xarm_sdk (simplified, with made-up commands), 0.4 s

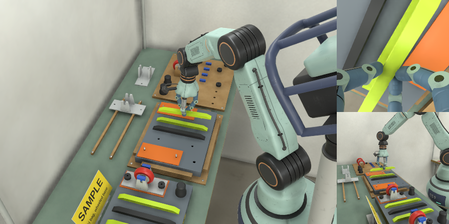R 263 -382 99, 1 7 -100, -21 -97 -7, 12, tips 0 -22 147, 10 6 144, -4 6 146. Base. Camera 271 689 1074, 4 -73 -68, -100 -7 1
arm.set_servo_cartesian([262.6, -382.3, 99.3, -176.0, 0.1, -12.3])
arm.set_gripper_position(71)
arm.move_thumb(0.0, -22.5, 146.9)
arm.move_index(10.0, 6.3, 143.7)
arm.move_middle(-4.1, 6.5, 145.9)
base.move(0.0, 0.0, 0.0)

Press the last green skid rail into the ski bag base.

arm.set_servo_cartesian([291.9, -286.9, 83.3, -175.5, 0.2, -12.3])
arm.set_gripper_position(0)
arm.move_thumb(0.0, -8.4, 140.9)
arm.move_index(8.0, 1.3, 141.7)
arm.move_middle(0.9, -7.5, 139.9)
base.move(-0.1, -0.1, 0.0)
